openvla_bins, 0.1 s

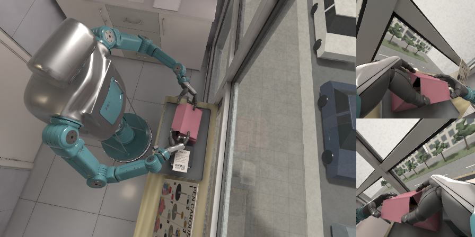R 10 72 997, 14 -83 54, 98 19 4, 52, tips 16 1 125, 15 94 126, 6 43 72. L 46 -73 1049, -31 94 -10, -95 -31 1, 54, tips 15 0 124, 16 -95 125, 6 -43 74. Base. Camera 1082, 3 -33 -94

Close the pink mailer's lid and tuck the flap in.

128 128 128 128 128 129 137 128 128 128 128 129 128 128 128 128 128 128 128 128 128 128 143 128 128 128 128 128 128 128 128 128 128 128 128
